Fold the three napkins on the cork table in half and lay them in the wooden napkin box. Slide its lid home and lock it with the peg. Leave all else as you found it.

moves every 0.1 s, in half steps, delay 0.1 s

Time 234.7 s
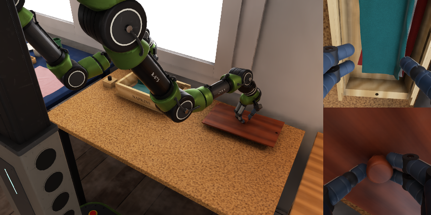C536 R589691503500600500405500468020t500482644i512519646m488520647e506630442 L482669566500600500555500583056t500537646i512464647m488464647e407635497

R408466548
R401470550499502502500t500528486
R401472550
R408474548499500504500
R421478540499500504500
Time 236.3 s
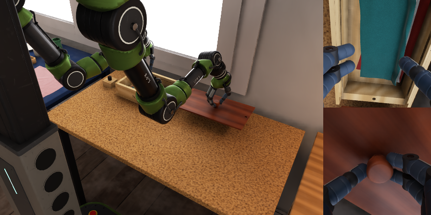C536 R561683518497600500405497469020t500482644i512519646m488520647e494634444 L476670569501600500548500588051t500534646i512466647m488466647e404636497

R484498509502502504500 L410512545500466500500t500494499i500505499m500505499
R474500516 L406512547500466500500t500499500i500501500m500501500
R465500522 L406514547500466500500t500495499i500503499m500504499
R456502528500500500500 L406514547502466501500t500498500i500502500m500503500
R449502530 L409514546502466501500i500501500m500502500
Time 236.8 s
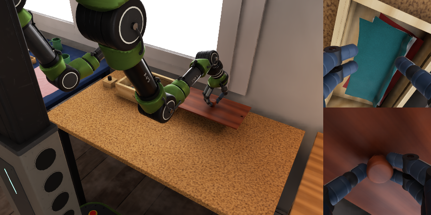C536 R556684522495600501405495470020t500482644i512519646m488520647e492634445 L456673580501600500525500597043t500529645i512470646m488470646e398638498

R443504533 L412514546502470501500t500495499i500504500m500504500
R436504538 L413518544500474500500t500501500i500500501m500499500
R426502546 L420522541500482500500t500497500i500502500m500502500
R417500552 L425526538500488500500t500500501i500502501
R404498560 L431530535t500498500i500502500
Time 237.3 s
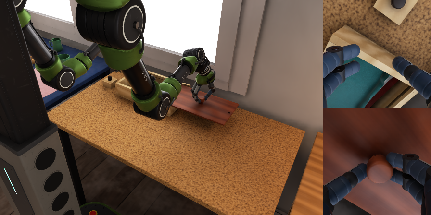C536 R542685531495600501405496470020t500482644i512519646m488520647e488633449 L438677590501600500507500600038t500527645i512472646m488472646e393638499

R395498566t500527487m500472488 L434532532t500495499i500505499m500505499
R387498570 L441530529t500501500i500501500m500501500
R385496573 L448526525
R384496575 L460518518t500503501
R385496573 L473512510
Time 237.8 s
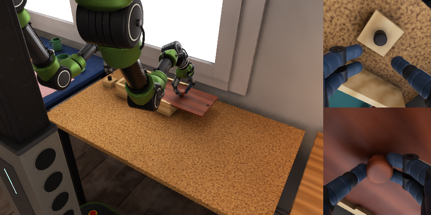C536 R521685545495600501405496470020t500482644i512519646m488520647e482631455 L427683596501600500506500600035t500527645i512474647m488475646e390638500

R385496573 L485506504
R387496570
R399496564
R414496552
R436496538
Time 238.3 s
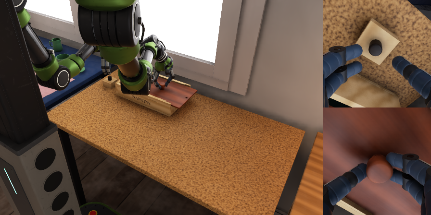C536 R495685562495600501405496470020t500482644i512519646m488520647e473622470 L424685597501600500506500600037t500527646i512474647m488474646e388639500

R456496525
R474496516
R484494509
R492496501
R494496501 L501498498
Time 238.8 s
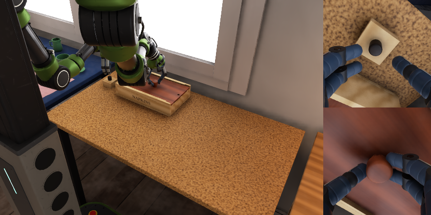C536 R489685566495600501405496470020t500481644i512519646m488519647e471619474 L424685597501600500506500600037t500527646i512474647m488474646e389639500

hold
hold
hold
R498498499t500515494i500487495m500486495 L500514497t500499500i500501500
Rt500501500i500499500m500500501 L500530497
R498496499t500499500i500502500m500502500 L501546496499500502500t500496499i500503499m500502500
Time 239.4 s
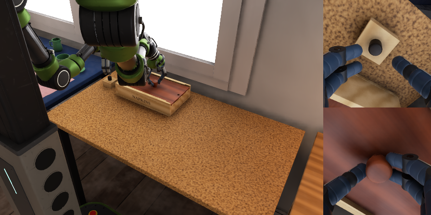C536 R489685566495600501405496470022t500480644i512519646m488520647e471619474 L425687597501600500506500600036t500527646i512474647m488474646e388639500

Rt500498500i500503500m500503500 L500552497t500499500i500501500m500501500
R500494497t500498499i500504499m500504499 L501546498
R500492497t500501500i500499500m500500499 L501532498
R501480496t500492500i500508500m500508500 Lt500501500
R502468497i500505500m500505500 L501504496
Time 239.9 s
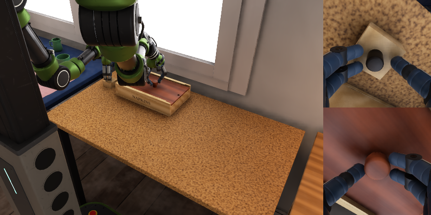C536 R489684567495600501405496470029t500477645i512523646m488523646e471619474 L424696597500600500506500600034t500526645i512475647m488475646e389639500

R502456497t500488500i500510500m500510500
R501454496t500496500i500504500m500504500
R501460496t500496501i500505501m500505500
R501470496i500503500
R501482498
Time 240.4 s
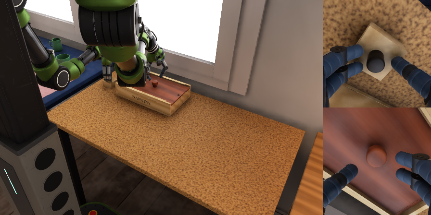C536 R489676566495600501405496470048t500466646i512532647m488532647e471620474 L425696597500600500506500600034t500526645i512475647m488475646e389639500

hold
Ri500501500
R501498496
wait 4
R502498497 L502496497
R503498495
hold
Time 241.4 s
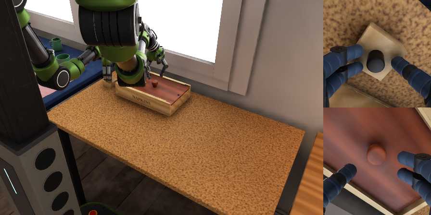C536 R489675566495600501405496470050t500466646i512533646m488533647e471620474 L425696597500600500506500600034t500526645i512475647m488475646e389639500

hold
hold
R510498485 Lt500496500i500504500m500503500
R521498471i500501500m500501500 Lt500495500i500505500m500504500
R540498443 Li500505500
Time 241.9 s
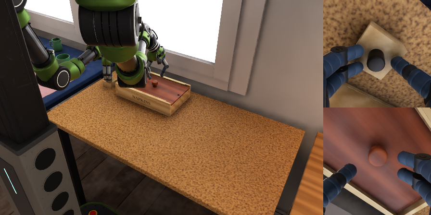C536 R491675564495600501405496470050t500466646i512533646m488533647e472621472 L425696597500600500506500600029t500524645i512478647m488477646e389639500

R559494419t500499500m500502500 Lt500495500i500505500m500504500
R573494400i500501500 Lt500495500i500505500m500504500
R579494391t500498500i500502500 Lt500495500i500505500
R582494386 Lt500495500i500505500m500504500
R582494386m500501500 Lt500495500i500505500m500504500
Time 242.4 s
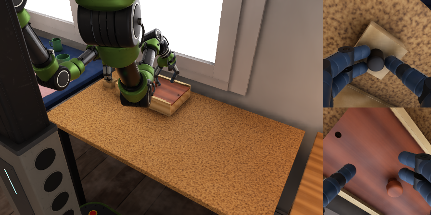C536 R505674545495600501405496469053t500464646i512535646m488534647e476633454 L425696597500600500506500600017t500517645i512484647m488482646e389639500

R584494388 Lt500500501i500502500
R582494389t500499500i500501500m500502500 Lt500501500i500500499m500504501
R582496389 L501492498t500496498i500504498m500501499
R581494388t500498500i500502500m500502500 L501482498t500490496i500507498m500504499
R582494386 L501464498t500488496i500508498m500504498
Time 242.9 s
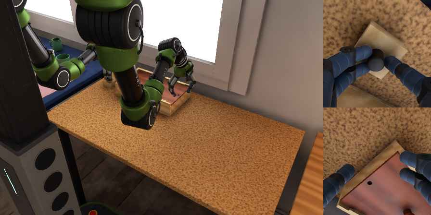C536 R522673523495600501405495469055t500463646i512535646m488536646e478638440 L425695597500600500506500600014t500516646i512485646m488485647e389639500

R582494386 L505448496t500490497m500506498
R581494388m500501500 L517430490t500492497
R580494390t500499500i500501500m500501500 L533416481i500508497m500507497
R574496398 L548410473
R565496411m500501500 L561414465t500491497i500509497m500508497
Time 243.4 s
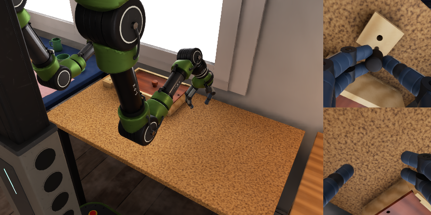C536 R541672497495600501405495469058t500462646i512537646m488537646e478642425 L430680594500600500506500600012t500514645i512486647m488484646e390638500

R549496434 L579430457t500490496m500509497
R532496454 L592448449t500489495i500510496
R517498475 L603468443497500500500
L614482438m500509496
L618492436497500500500m500510496
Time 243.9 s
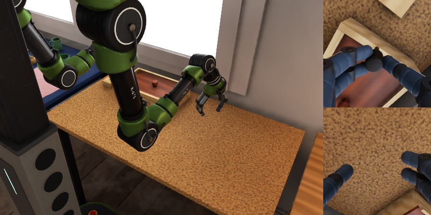C536 R548671488495600501405495470059t500461646i512537646m488537646e478642422 L450670584500600500506501600011t500513645i512486647m488484646e398637500

L621494436497500500500
L619494435496500499500
L620494433496500499500
L620494433
L620496433497500500500
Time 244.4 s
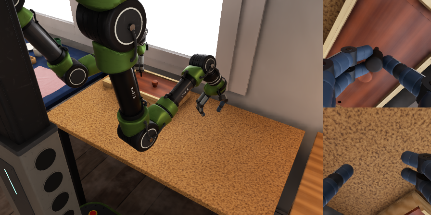C536 R548671488495600501405496470059t500461646i512537646m488537646e478642422 L476669569499600497506503600011t500514645i512486646m488485646e410633500

L621496436
L617498438496500499500
L610502440
L601508444
L593518448
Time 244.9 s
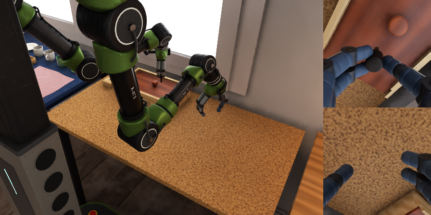C536 R548671488495600501405496470059t500461646i512537646m488537646e478642422 L501669556499600495506505600011t500514645i512486646m488485646e426625500

L582524453
L572526460
L561524465
L544518475
L530510482
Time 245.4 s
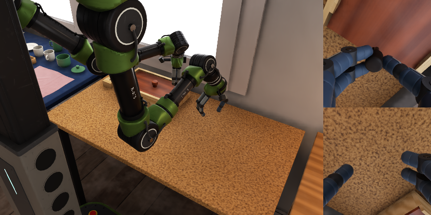C536 R548671488495600501405496470059t500461646i512537646m488537646e478642422 L517675548499600495506505600011t500513645i512486646m488485646e437617498

L513504492
hold
hold
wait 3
R494498501 L496500499
L494500501
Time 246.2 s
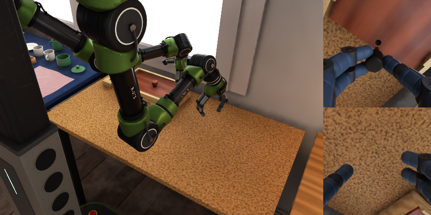C536 R548671488495600501405495470059t500461646i512537646m488537646e478642422 L519675547499600495506505600011t500513645i512486646m488485646e438615498

hold
hold
hold
L496502499
L494510501497500500500
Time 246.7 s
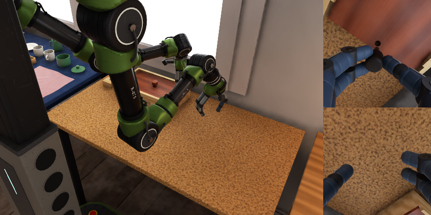C536 R548671488495600501405496470059t500461646i512537646m488537646e478643421 L519676547499600495506505600011t500514645i512486646m488485646e438615498

L494520501
L494526501497500500500
L494528501
L496528499
L497530500
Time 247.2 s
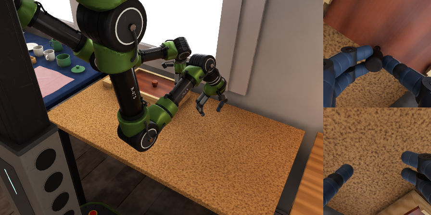C536 R548671488495600501405495470059t500461646i512537646m488537646e478643421 L518681547499600493506507600011t500514645i512486646m488485646e439615499

L497534500
L497530500
L497522500
L498512499t500490496m500510496
hold
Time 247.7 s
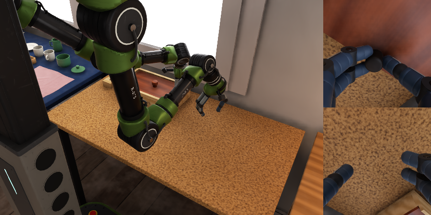C536 R548671488495600501405496470059t500461646i512537646m488537646e478642421 L518687547499600493506507600011t500514645i512486646m488485646e440613500

L497500498
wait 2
Lt500492497i500507497m500508497
Lt500497499i500503499m500503499
Lt500501500i500499500m500499500
Lt500502500i500498500m500498500
Lt500503500i500497500m500497500
Lt500504500i500496500m500496500
Lt500509500i500491500m500492500
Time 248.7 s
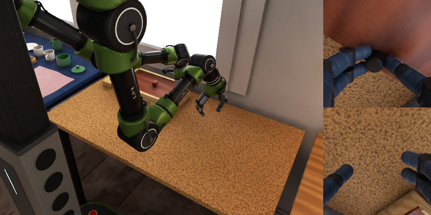C536 R548671488495600501405495470059t500461646i512537646m488537646e478643421 L518688547499600493506507600017t500517645i512484646m488482646e440613499

Lt500507500i500493500m500494500
Lm500497500
hold
L497496500t500504500i500496500m500497500
L497488500
L496476499t500505500i500496500m500495500
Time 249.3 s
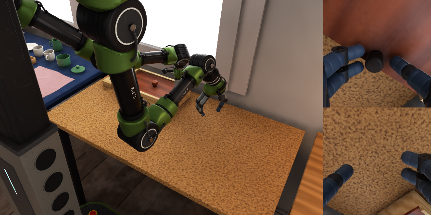C536 R548671488495600501405496470059t500461646i512537646m488537646e478643421 L518688547499600493506507600034t500526645i512475647m488475646e440613499

L491458491t500509500i500491500m500491500
L485442482t500505500i500496500m500495500
L475434466t500509500i500490500m500491500
L464438450
L459448440i500494500
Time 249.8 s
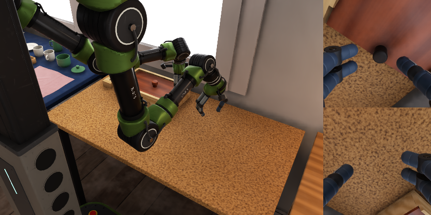C536 R548671488495600501405495470059t500461646i512537646m488537646e478643421 L516677544499600494506507600052t500535645i512466647m488466646e434620496

L458460439
L465472449
L474482464
L487490481
L493494493
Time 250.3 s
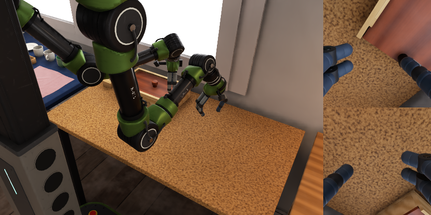C536 R548671488495600501405495470059t500461646i512537646m488537646e478642422 L509670533499600494506506600059t500539645i512462647m488463646e427626490

hold
hold
hold
hold
hold
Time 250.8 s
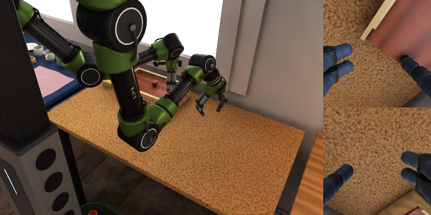C536 R548671488495600501405495470059t500461646i512537646m488537646e478642422 L509670533499600493506507600059t500539645i512462647m488463646e427627490

hold
hold
hold
hold
hold
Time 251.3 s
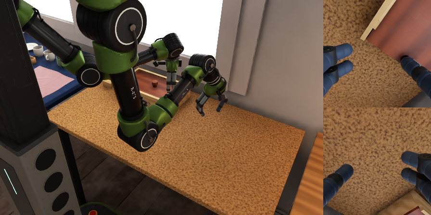C536 R548671488495600501405496470059t500461646i512537646m488537646e478642422 L509670533499600493506507600059t500539645i512462647m488463646e427626490

done
